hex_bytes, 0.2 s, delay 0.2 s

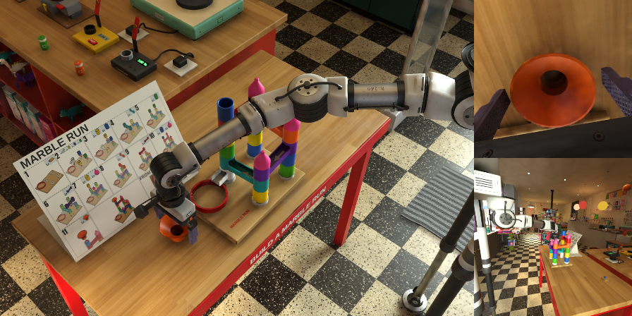R -159 1096 746, 0 100 0, -76 0 65, 110. Base. Camera 1145, 0 74 67, 100 0 0

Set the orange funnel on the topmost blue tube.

8008008008008008005DD800800800
